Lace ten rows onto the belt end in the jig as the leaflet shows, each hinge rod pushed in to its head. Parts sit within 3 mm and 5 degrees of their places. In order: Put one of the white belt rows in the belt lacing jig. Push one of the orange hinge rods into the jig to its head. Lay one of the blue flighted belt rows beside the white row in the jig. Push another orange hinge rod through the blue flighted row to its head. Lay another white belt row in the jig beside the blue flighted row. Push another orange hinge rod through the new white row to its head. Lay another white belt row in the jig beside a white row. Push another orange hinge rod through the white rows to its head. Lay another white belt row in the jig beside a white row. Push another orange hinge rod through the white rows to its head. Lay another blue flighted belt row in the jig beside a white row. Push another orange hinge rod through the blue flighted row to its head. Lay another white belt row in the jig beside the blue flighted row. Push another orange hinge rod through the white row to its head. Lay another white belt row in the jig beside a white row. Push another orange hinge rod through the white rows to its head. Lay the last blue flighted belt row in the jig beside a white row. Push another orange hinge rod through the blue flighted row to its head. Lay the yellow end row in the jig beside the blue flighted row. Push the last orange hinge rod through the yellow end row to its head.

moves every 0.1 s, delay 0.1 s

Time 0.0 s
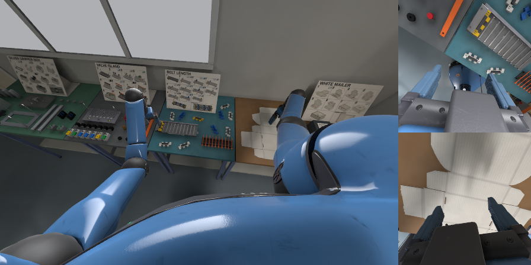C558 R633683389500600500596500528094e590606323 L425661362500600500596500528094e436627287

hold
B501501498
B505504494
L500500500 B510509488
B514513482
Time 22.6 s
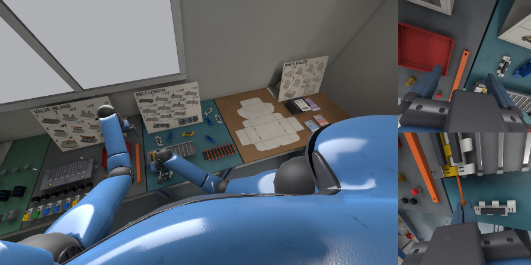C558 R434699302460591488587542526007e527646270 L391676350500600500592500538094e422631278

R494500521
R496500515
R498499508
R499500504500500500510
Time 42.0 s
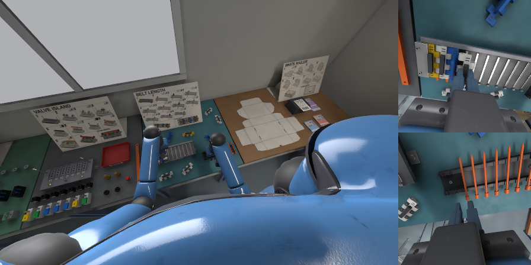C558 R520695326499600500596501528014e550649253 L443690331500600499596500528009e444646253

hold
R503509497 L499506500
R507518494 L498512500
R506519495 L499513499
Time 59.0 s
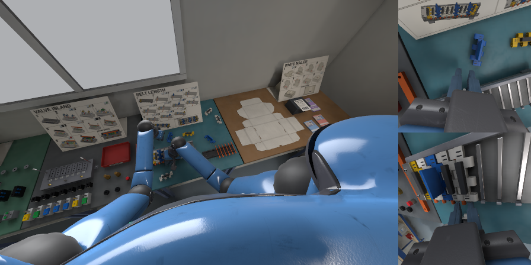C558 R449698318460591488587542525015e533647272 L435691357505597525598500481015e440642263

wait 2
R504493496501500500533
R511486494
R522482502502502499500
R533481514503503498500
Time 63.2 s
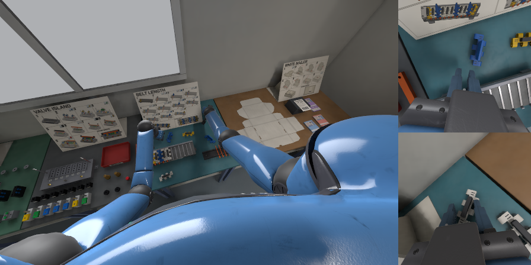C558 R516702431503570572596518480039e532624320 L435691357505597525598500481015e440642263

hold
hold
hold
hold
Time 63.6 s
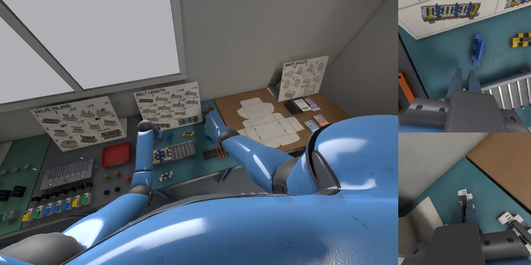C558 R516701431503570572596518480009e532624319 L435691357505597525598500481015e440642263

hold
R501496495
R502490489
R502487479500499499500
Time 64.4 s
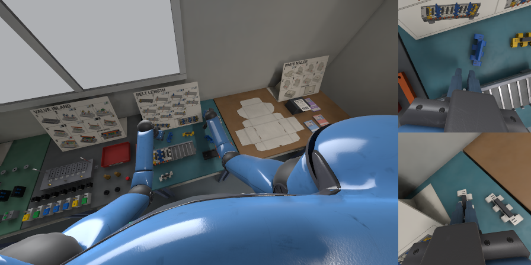C558 R517695414501570571597516483008e537639299 L435691357505597525598500481015e440642263

R480489447498493497500
R475491449498492497500
R470493451498492497500
R467495453498491496500
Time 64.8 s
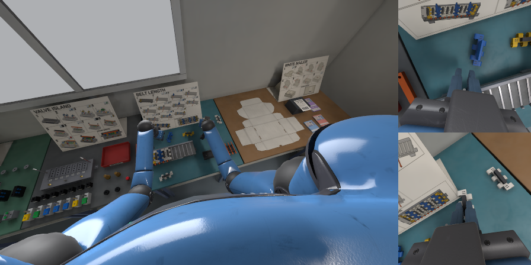C558 R508690391496573569599511494008e540647278 L435691357505597525598500481015e440642263

R464496454498491496500
R462496455498491497500
R460497456498490497500
R458498458498490497500
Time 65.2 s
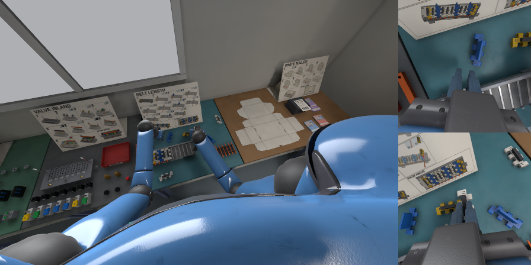C558 R492688370491575566600505507008e542648267 L435691357505597525598500481015e440642263

R457499459498491498500
R456499460498492498500
R455499461499492498500
R456499462499493498500
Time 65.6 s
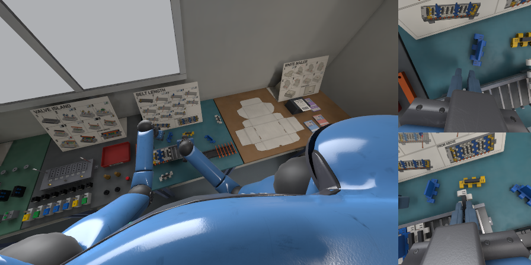C558 R473687352486577562598502520008e543649264 L435691357505597525598500481015e440642263

R458499464499495499500
R465499469499496500500
R476499477
R486499486500499500500
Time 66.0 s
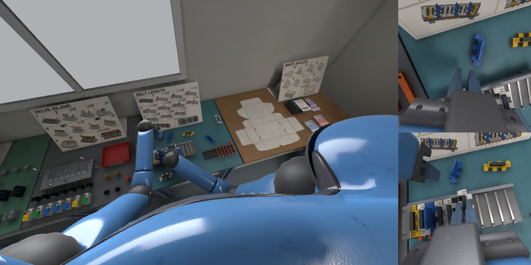C558 R457687337483578561596500527009e538648264 L435691357505597525598500481015e441642263

R494500494
hold
hold
hold
hold
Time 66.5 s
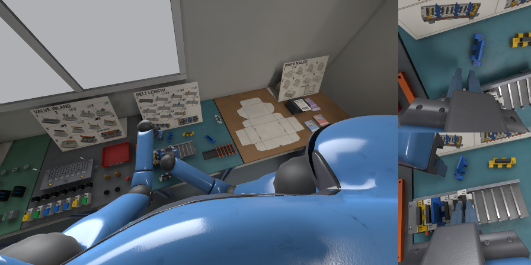C558 R454687334483578560596500528009e536648264 L435691357505597525598500481015e440642263

R500499499502500502500
R501499497505500504500
R502499496506501504500
R501499497506501504500
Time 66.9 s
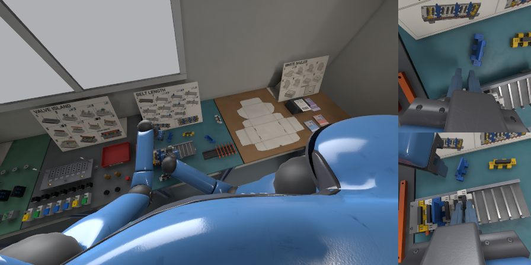C558 R455686333480573565596503527009e540649263 L435691357505597525598500481015e441642263

hold
L500500500
hold
hold
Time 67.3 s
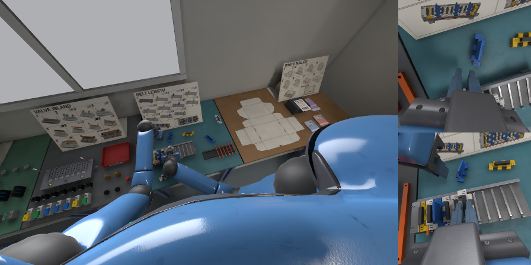C558 R455686333478571567596504527009e541649262 L435691357505597525598500481015e440642263

R500506500500500501500 L505501505500500500515
R501511500500500502500 L510502512
R501512500 L516503520
R501511500 L520504525
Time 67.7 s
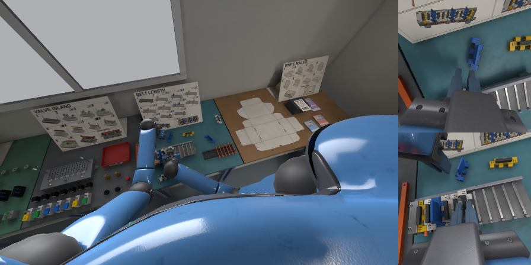C558 R455690334477571567596505527009e542649262 L439692363505597525598500481023e442640268

R500508500 L518504522
R500503500500500500510 L512502515
R501501499500500500506 L506500507
hold
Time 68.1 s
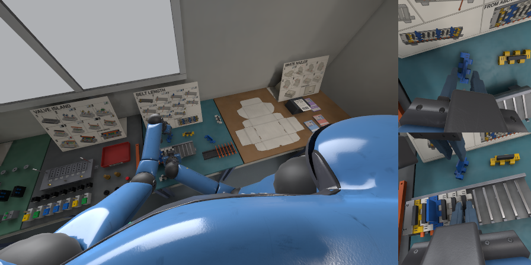C558 R455692333477570567596506527009e542649261 L445694369505597525598500481030e443637274

hold
hold
hold
hold
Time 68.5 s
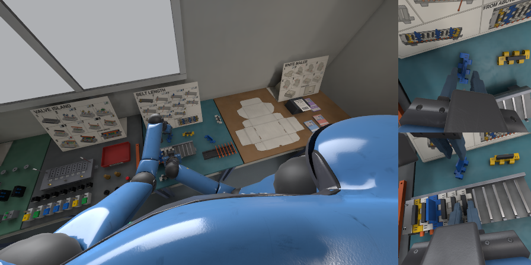C558 R455692333477570567596506527015e542649262 L445694370505597525598500481030e443637275

hold
L500500500
hold
hold
R501492500 L500502500495500501500
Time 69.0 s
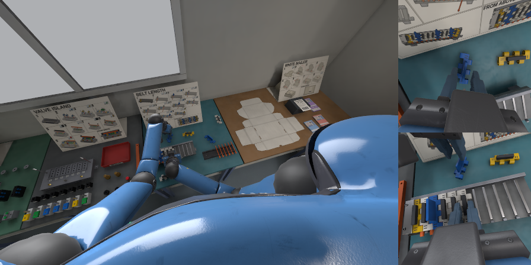C558 R455692333477570567596506527015e542649262 L445694370505597525598500481030e443637275

R505485500499500500500 L500505501490500502500
R519487500497500499500 L501507501485500503500
R534493499494500498500 L501508500483500504500
R546499498489500496500 L501510500488500503500
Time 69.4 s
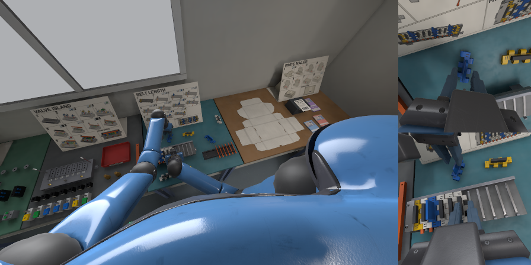C558 R461688333478573565596505527015e545649261 L445696370502600508598500481030e444631283

R554503497485499494500 L501512499494499501500
R557505496483499493500 L501513499
R558507495481500493500 L500512500500500500470
R557508495479500492500 L499508499
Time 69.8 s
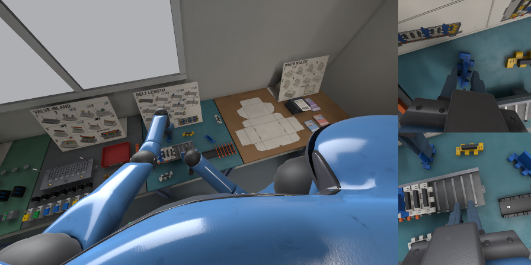C558 R488690332485589542596503527015e554649253 L445703370500600499598500482030e444622293

R557508495479499492500
R558507496480499492500
R558508496481500493500
R555507497484500494500
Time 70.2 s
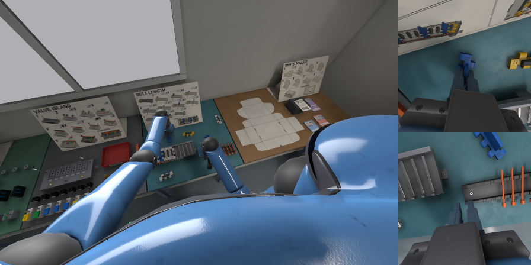C558 R510692330494598516596501528015e553648251 L445703370500600500598500482006e445622293

R550506497488499495500
R537504498493500496500
R524503499496500497500
R512501500
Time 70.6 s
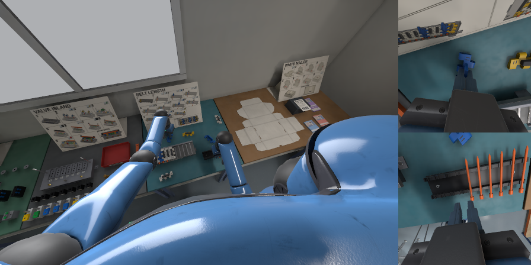C558 R530695329499600500596501529015e549649252 L445703370500600500598500482005e444622293

R504500500
hold
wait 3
L501499500
hold
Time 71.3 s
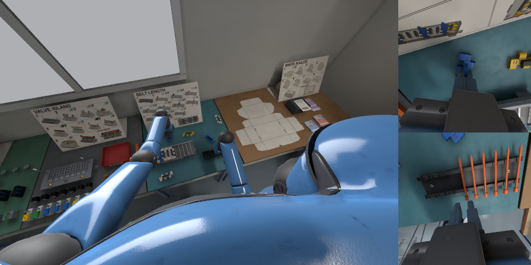C558 R531695329500600500596500529015e549649252 L445703370500600500598500482005e444622293

hold
hold
R504509496
R507518494
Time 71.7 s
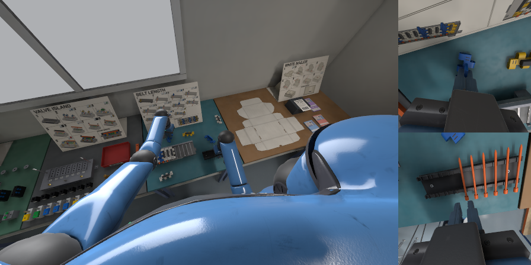C558 R531695329500600500596500529015e549649252 L445703370500600500598500482005e445622293

R506519495
R503516498
R501509499
R500503499
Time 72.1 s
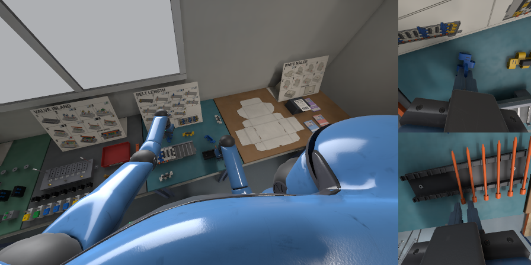C558 R534703327500600500596500529015e550648249 L445703370500600500598500482005e444622293

hold
R500500500
R500500500500500500485
hold
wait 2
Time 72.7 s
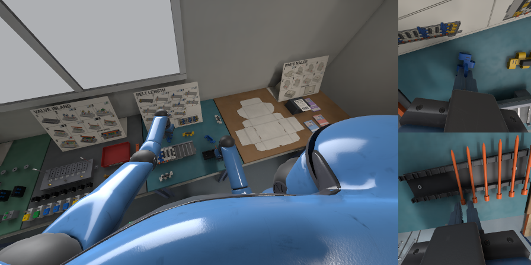C558 R534704327500600500596500529009e550648249 L445703370500600500598500482005e445622293

hold
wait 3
R498491499
R493482496500500501500
R479481488499500503500
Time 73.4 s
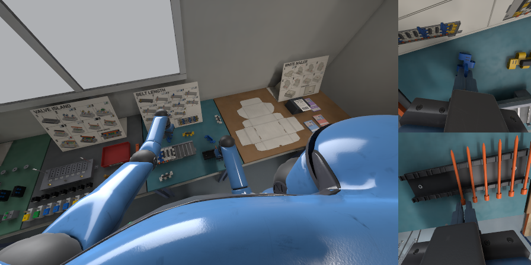C558 R533702327500600500596500529007e550648249 L445703370500600500598500482005e445622293

R464485480498500505500
R452489474498500507500
R445493471497500510500
R443497470496501512500
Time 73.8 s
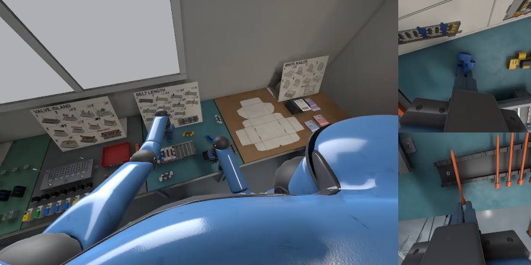C558 R519695319494600498596506529007e553648247 L445703370500600500598500482005e445622293

R442499471496501513500
R442500472496500514500
R441501473496500514500
R440503475496500512500
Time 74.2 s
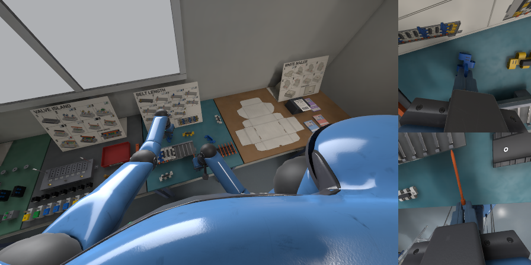C558 R490695305474596493592527527007e557648249 L445703370500600500598500482005e445622293

R442505478497500510500
R448506486498500508500
R457507494498500506500
R473505503
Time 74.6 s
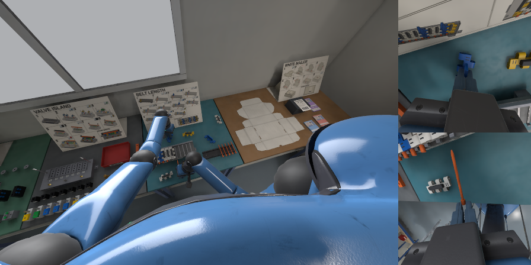C558 R469697297463592489588539526007e554649254 L445703370500600500598500482005e445622293

R488503509500500502500
R495501510
R498500508
R499500505
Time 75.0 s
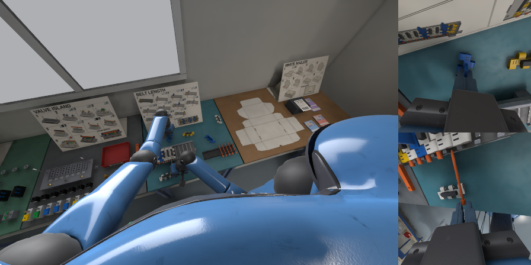C558 R461698299460591488587542526007e549649258 L445703370500600500598500482005e445622293

hold
hold
hold
R498499507
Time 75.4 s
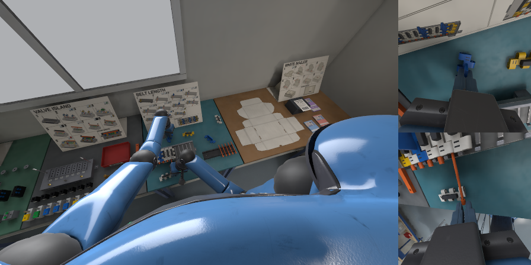C558 R461699301460591488587542526007e548649259 L445703370500600500598500482005e445622293

R496499515
R494500521
R493500526
R492500527
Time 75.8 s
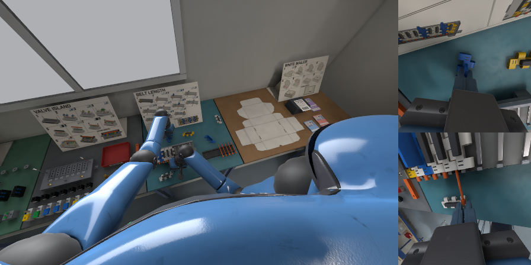C558 R459699308460591488587542526007e544649262 L445703370500600500598500482005e444622293

R493500525
R494499520
R496499515500501500500
R498499509
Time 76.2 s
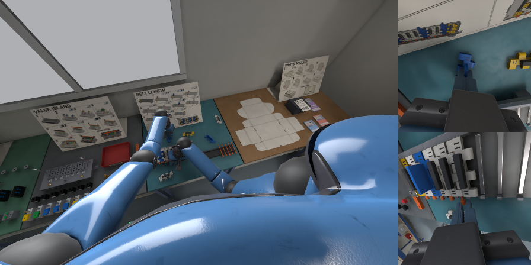C558 R456698319460591488587542525007e537648270 L445703370500600500598500482005e445622293

R499500503500500500510
R500499500500500500508
hold
R500500499
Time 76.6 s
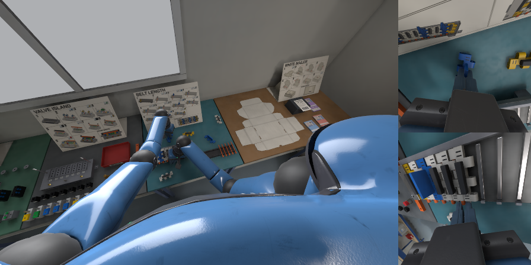C558 R455698320460591488587542525011e536647270 L445703370500600500598500482005e445622293

hold
hold
hold
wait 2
R506495496 L500491498
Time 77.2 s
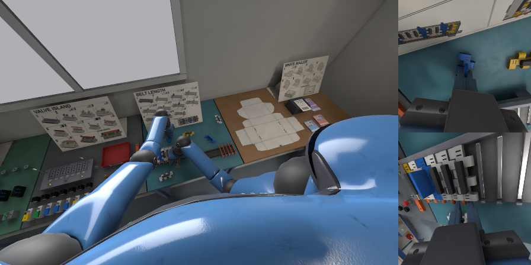C558 R455698319460591488587542525015e536647270 L445703370500600500598500482005e445622293

R513490493 L502481496500498500500
R525491494501500498500 L507474486500493500500
R537493498501500496500 L512470475500489500500
R548496502502500494500 L517473463500484500500
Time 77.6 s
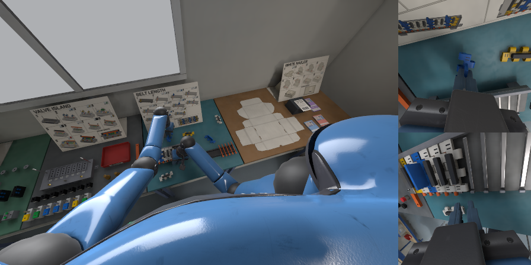C558 R466695318462592489588539525015e542649265 L448693364500600500600500491005e446630284

R555498506502499492500 L522478454499479500500
R558499508503499490500 L523486450499478500500
R558500510503500488500 L523494452499481500500
R559501511503500488500 L518503462499487500500
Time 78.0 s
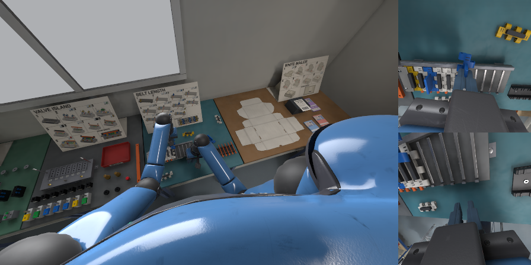C558 R491694321475597493593526527015e548649259 L457686344500600501598500522005e448641265

R559502512503500488500 L511509475499493500500
R559502512503500488500 L506508487499497499500
R559502512503500488500
R557501512503500490500
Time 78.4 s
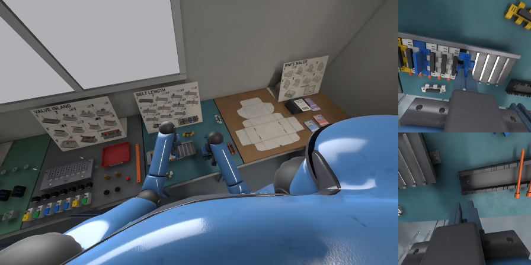C558 R514695326489599497595511528015e549649255 L461688337500600500596500528005e449644259

R553501511502500492500 L500500500
R542501508502500494500
R529500505
R516500503
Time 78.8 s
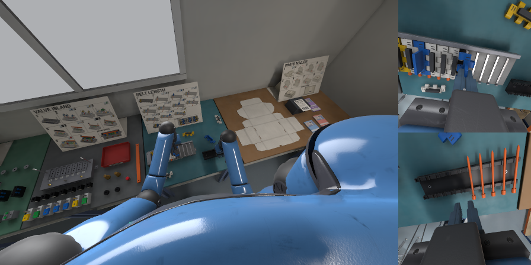C558 R535695330499600500596501528015e549649252 L461688337500600500596500528005e449644259

hold
hold
R500499500500500499500
R500499500
